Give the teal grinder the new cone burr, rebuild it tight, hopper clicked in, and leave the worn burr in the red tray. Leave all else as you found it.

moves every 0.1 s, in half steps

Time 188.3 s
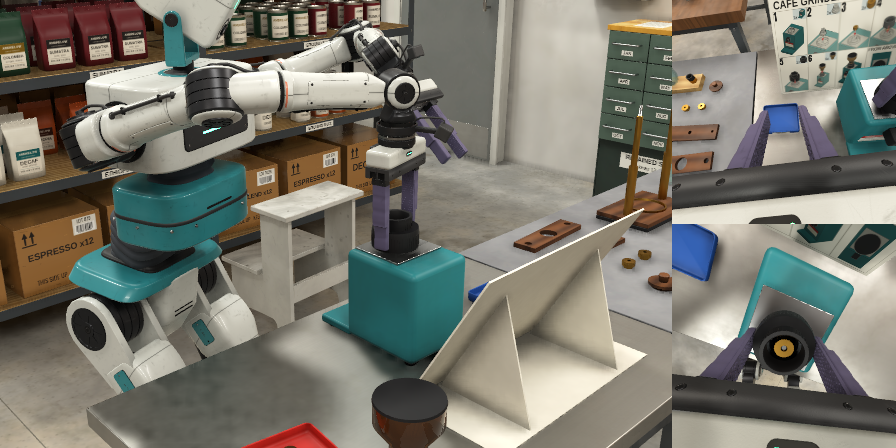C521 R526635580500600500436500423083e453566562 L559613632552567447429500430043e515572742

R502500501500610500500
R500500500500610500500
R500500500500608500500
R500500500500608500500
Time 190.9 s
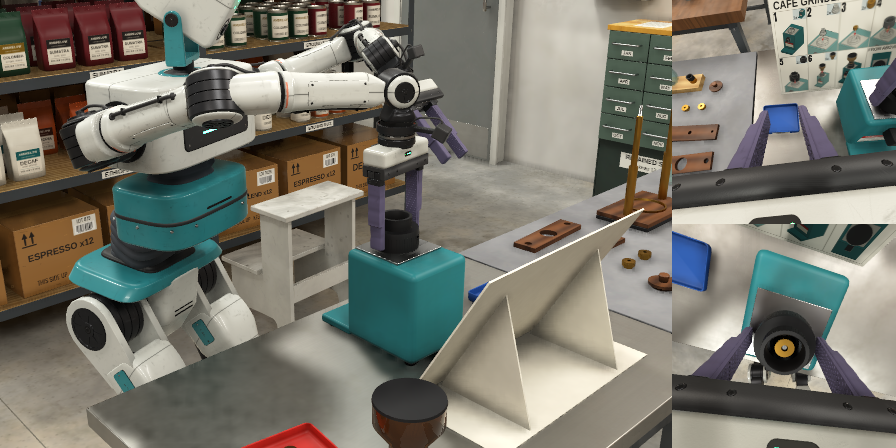C521 R526635580500600500444500417093e453567562 L559613632552567447429500430043e515571742

R500500500500392500500
R500500500500390500500e500506496
R500500500500390500500
R500500500500392500500
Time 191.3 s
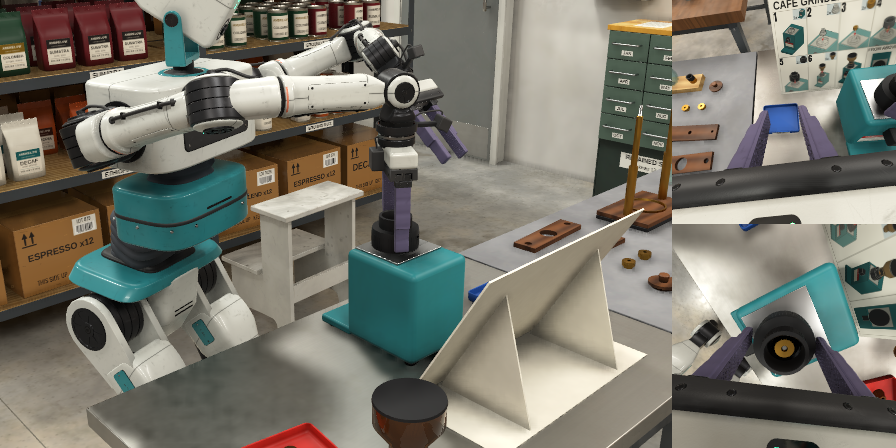C521 R526635580500600500523500403093e453569561 L559613632552567447429500430043e515571742

R500500500500392500500
R500500500499390502500
R500500500499390502500
R502500501500390500500
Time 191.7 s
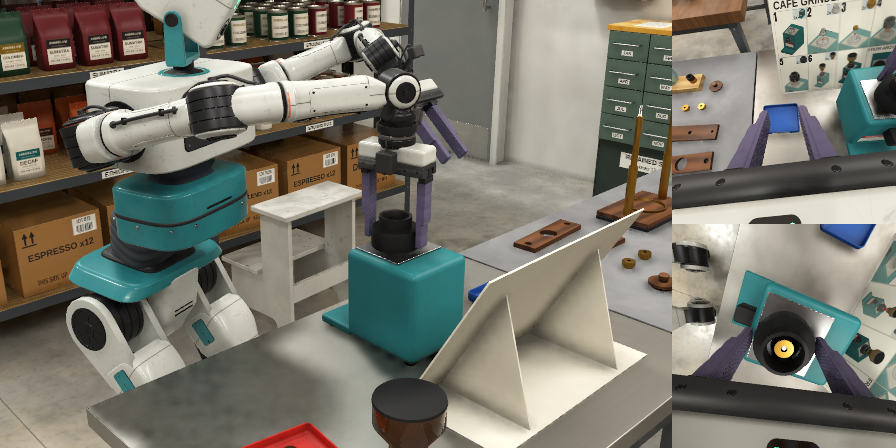C521 R526635580500600500587500452093e454571560 L559613632552567447429500430043e515571742

R500500500500390500500
R498500499500390500500
R500500500500392500500e501504498
R501502498500392500500
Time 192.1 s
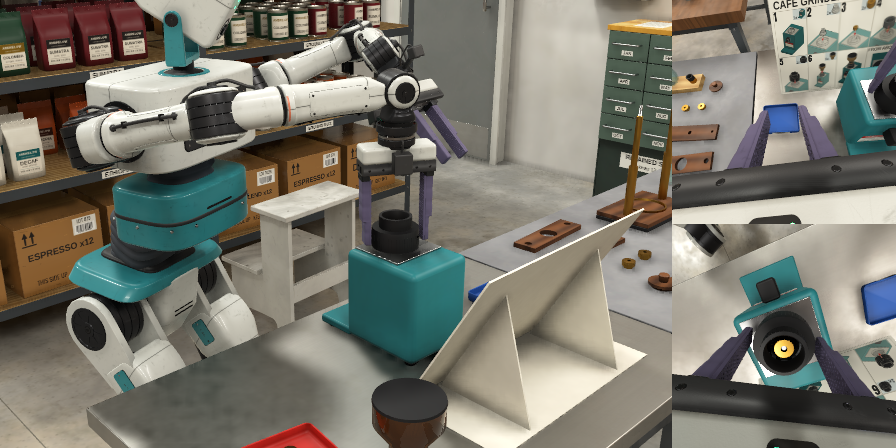C521 R526635580500600500595500532093e454573559 L559613632552567447429500430043e515571742

R500500500500390500500
R500500500500390500500
R500500500497390501500
R500500500497396501500
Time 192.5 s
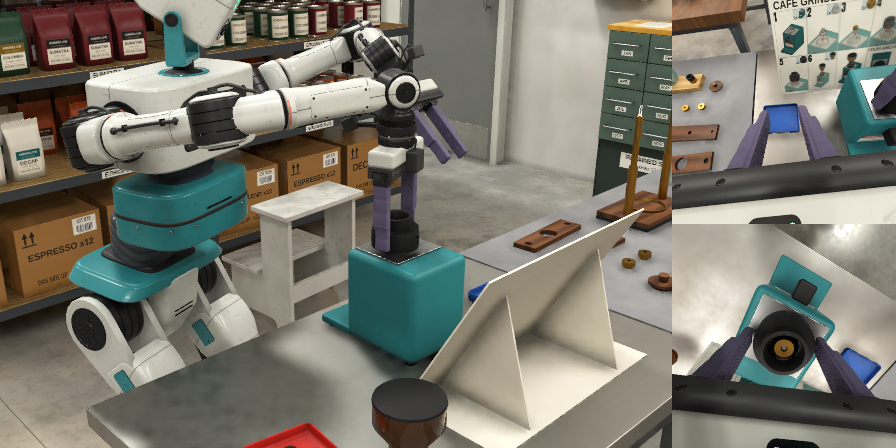C521 R526635580500600500540500592093e454575559 L559613632552567447429500430043e515571742

R500500500500418500500
R500500500500444500480
R500500500500470500500
R500500500500488500500
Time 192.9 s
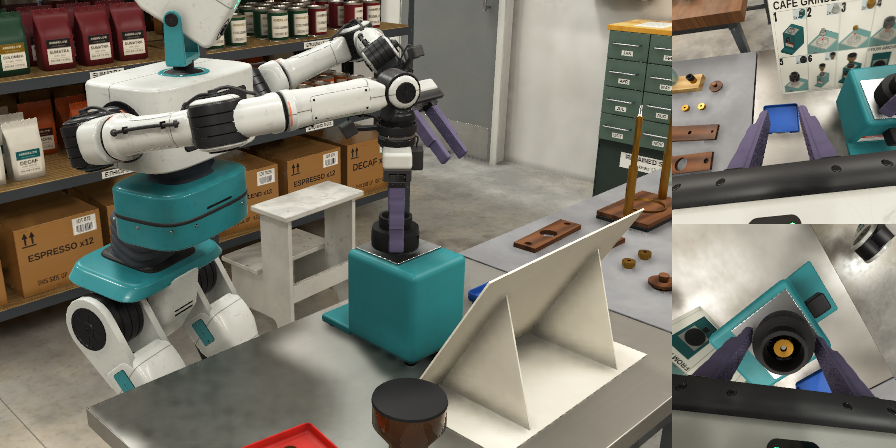C521 R526635580500600500504500600093e454576559 L559613632552567447429500430043e515571742

R500500500
hold
hold
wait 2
R500502500500546500500
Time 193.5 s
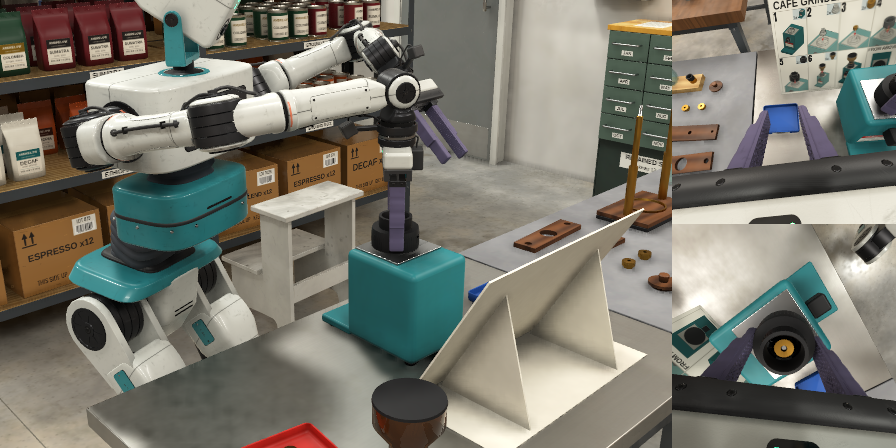C521 R526635580500600500508500600082e454576559 L559613632552567447429500430043e515571742

R500502500500594500500e499488504
R500502500500610500500
R500502500500608500500
R500502500500608500500
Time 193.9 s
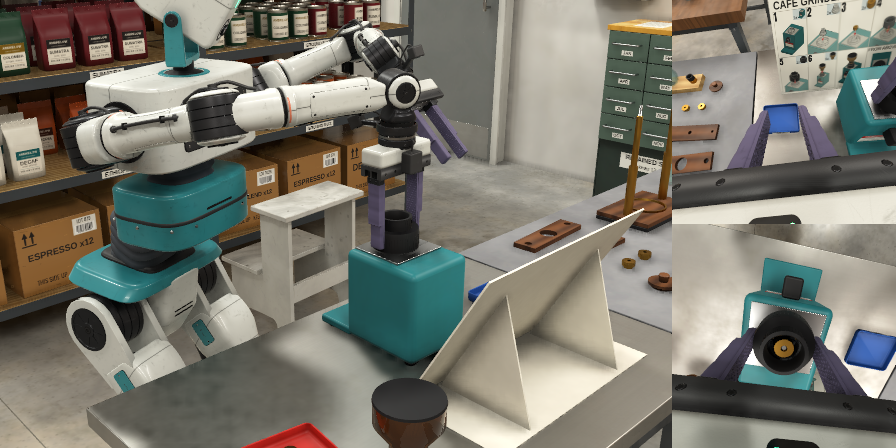C521 R526635580500600500578500562082e454574559 L559613632552567447429500430043e515572742

R500502500500610500500
R499502502500610500500
R499502502500610500500
R500502500501610498500
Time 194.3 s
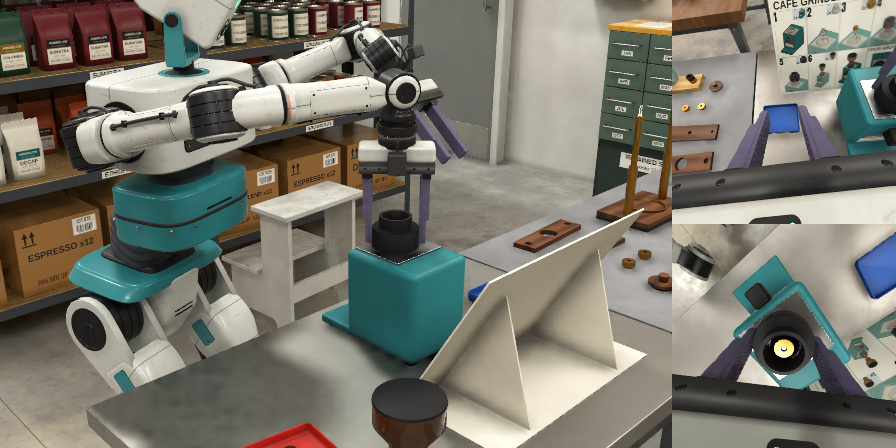C521 R526635580500600500599500483082e454573560 L559613632552567447429500430043e515572742

R502502501501608498500
R502502501501608498500e499484504
R502502501501610498500
R502502501501610498500
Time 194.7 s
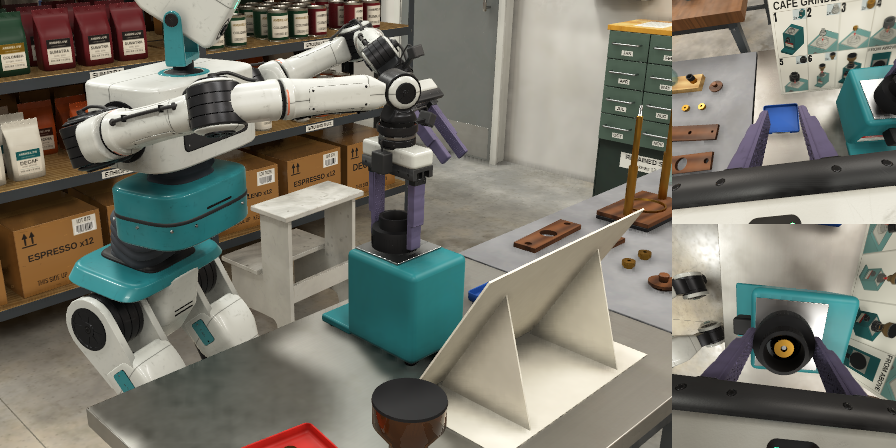C521 R526635580500600500554500416082e454570561 L559613632552567447429500430043e515571742

R502502501501610498500
R502502501499610497500 L500500500
R502502501498610499500
R502502501498610499500
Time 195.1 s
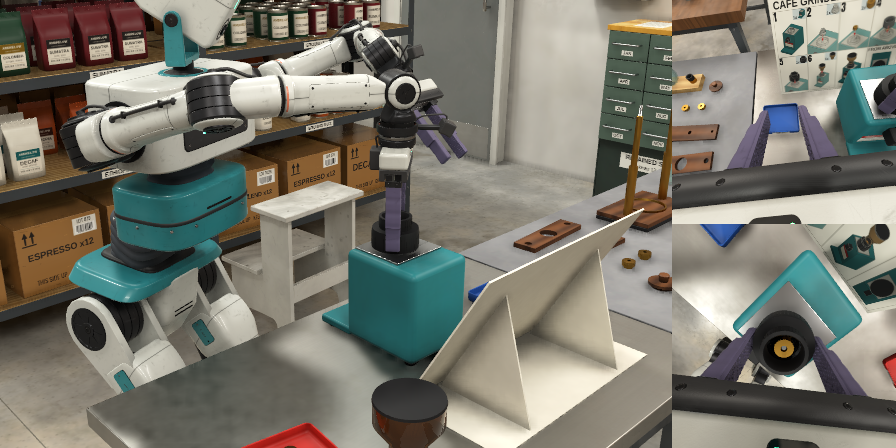C521 R526635580500600500473500404082e453568561 L559613632552567447429500430043e515572742

R502502501498604499500
R502502501498576499500
R500502500498548499500
R500502500498548499500
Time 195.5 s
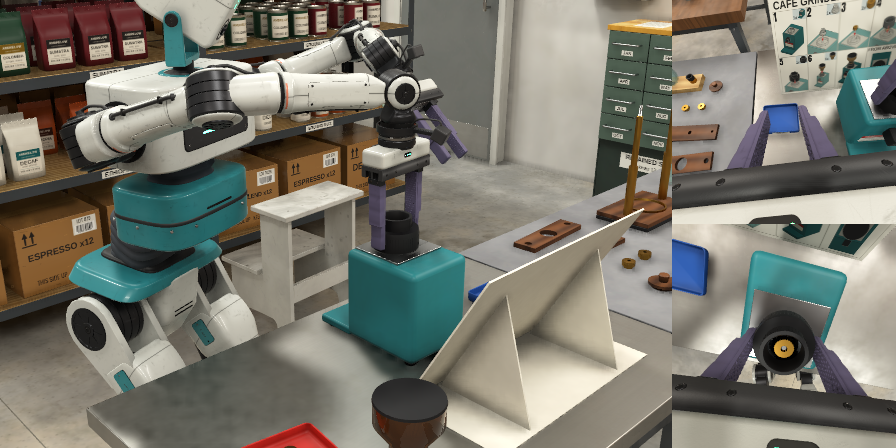C521 R526635580500600500428500431082e453567562 L559613632552567447429500430043e515571742

R500502500498560499500
R502502501498566499500
R502502501498566499500e499488508
R500502500498568499500
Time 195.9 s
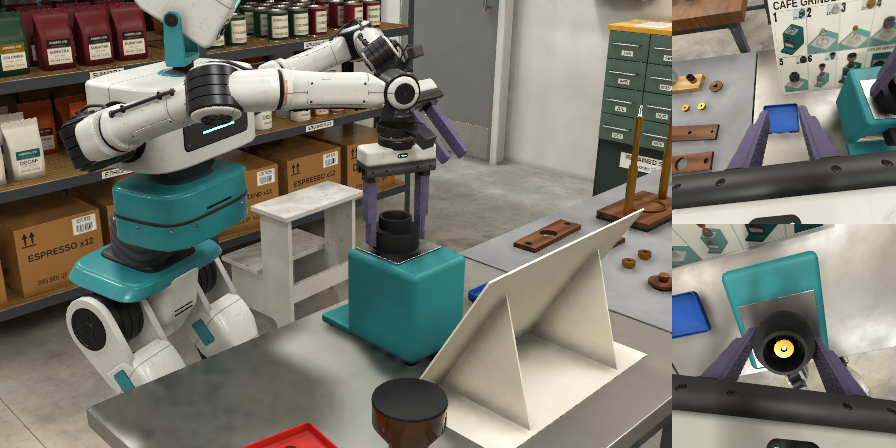C521 R526635580500600500405500470082e453565563 L559613632552567447429500430043e515571742

R500502500498570499500
R500502500500558500500
R500502500500542500500
R501502498500530500500
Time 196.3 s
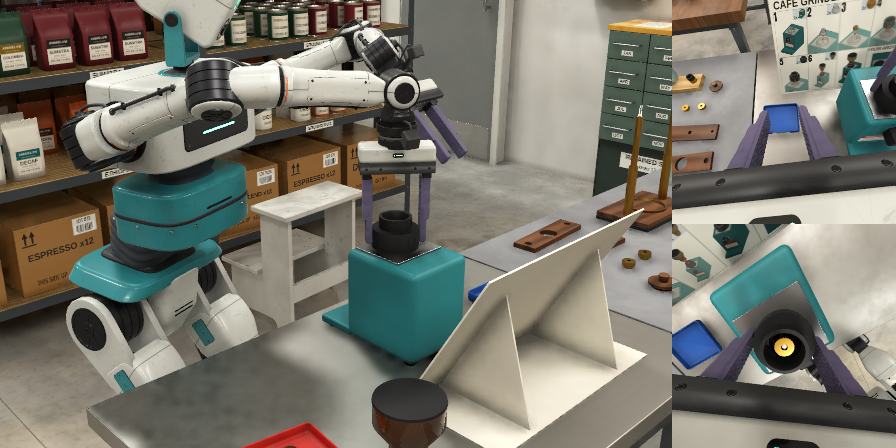C521 R526635580500600500400500497083e453564564 L559613632552567447429500430043e515571742

hold
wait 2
R501502496500514500522
hold
hold
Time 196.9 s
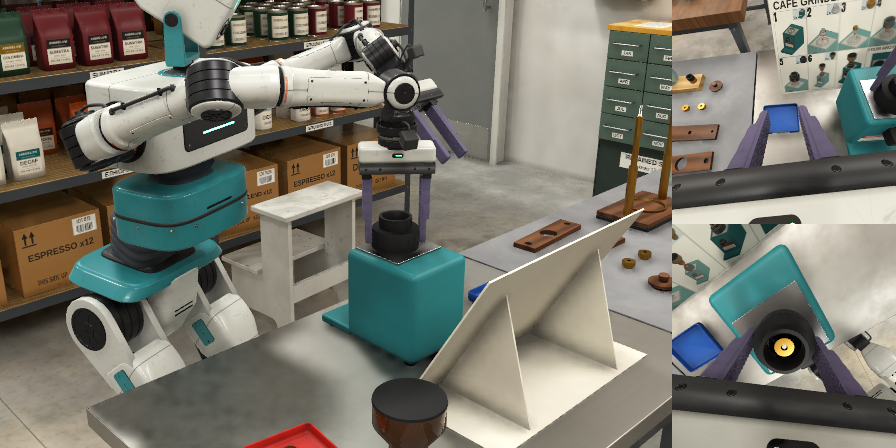C521 R526635580500600500400500499083e453564564 L559613632552567447429500430043e515571742

hold
hold
hold
R500484500
